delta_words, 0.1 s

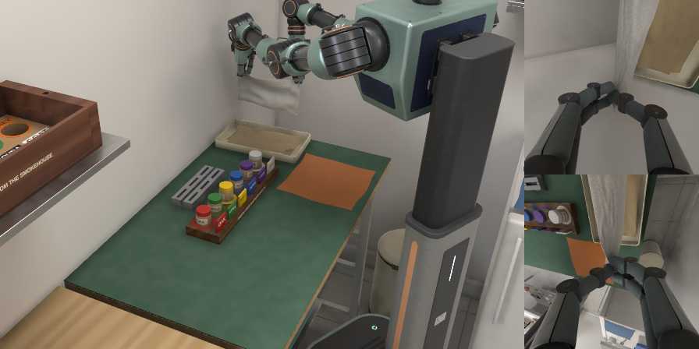R 133 864 1952, 4 94 -34, 35 31 88, 0, tips 0 -4 142, 12 6 145, -12 4 144. L -43 864 2014, 4 86 51, -33 49 -81, 0, tips 0 4 142, 12 -4 145, -12 -7 144. Base. Camera 1106, 1 54 84, 100 -2 0

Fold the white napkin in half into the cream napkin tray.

R down 2 near 1t500516491i500485493m500491495 L down 3 away 1t500485492i500513494m500512494 B500500500
